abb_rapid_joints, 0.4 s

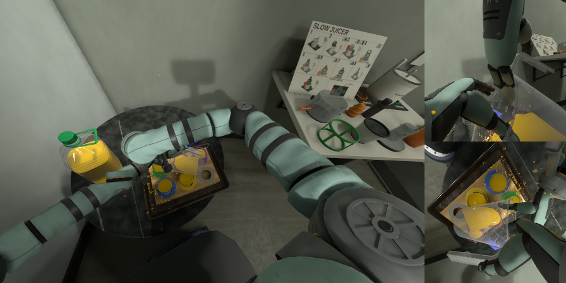R joints 87 32 -81 97 105 -139 52, 508 -134 673, 11 -92 -37, 28 39 -88, 45, tips 13 11 105, 19 67 106, 3 70 106. L joints 60 29 -71 76 9 10 83, 530 -92 599, -16 -80 -58, -83 42 -36, 81, tips 12 9 103, 17 -91 103, 3 -92 103. Torso joints 94. Base. Head -29 39. Camera 246 -41 1171, 42 -37 -83, -45 -88 17
T_ROB_R: MoveAbsJ [87.0,31.9,-81.0,96.5,105.0,-138.9,52.0], vmax, fine, tool0;
T_ROB_R: g_MoveTo 44.6;
T_ROB_R: Set_thumb [12.9,11.5,104.8];
T_ROB_R: Set_index [19.0,67.4,105.7];
T_ROB_R: Set_middle [3.4,69.9,105.8];
T_ROB_L: MoveAbsJ [60.5,29.3,-70.6,75.5,9.5,10.3,83.1], vmax, fine, tool0;
T_ROB_L: g_MoveTo 80.6;
T_ROB_L: Set_thumb [12.4,8.8,103.4];
T_ROB_L: Set_index [17.5,-91.4,103.3];
T_ROB_L: Set_middle [3.5,-92.4,103.4];
Set_torso [93.8];
Set_base [0.0,0.0,0.0];
Set_head [-28.5,39.0];

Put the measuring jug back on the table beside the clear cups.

T_ROB_R: MoveAbsJ [87.1,32.1,-81.0,97.3,104.7,-139.0,52.3], vmax, fine, tool0;
T_ROB_R: g_MoveTo 29.5;
T_ROB_R: Set_thumb [17.6,45.5,94.7];
T_ROB_R: Set_index [17.4,43.5,100.3];
T_ROB_R: Set_middle [3.2,53.1,101.6];
T_ROB_L: MoveAbsJ [61.1,29.3,-71.6,75.0,9.7,10.4,83.7], vmax, fine, tool0;
T_ROB_L: g_MoveTo 80.4;
T_ROB_L: Set_thumb [7.9,36.8,85.4];
T_ROB_L: Set_index [18.1,-92.4,102.5];
T_ROB_L: Set_middle [-2.5,-117.5,91.5];
Set_head [-28.3,39.0];
